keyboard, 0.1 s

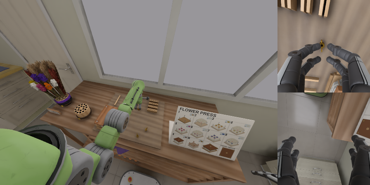R 585 600 -25, 0 100 0, 3 0 100, 126, tips 18 -74 147, 18 74 147, -18 74 147, -18 -74 147. L -5 689 515, 0 100 -1, -9 -1 -100, 14, tips 19 15 146, 18 -15 146, -18 -14 146, -18 15 147. Base. Camera 753, 0 70 71, 100 0 0

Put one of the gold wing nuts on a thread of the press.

L> d1 f1 s1 x1
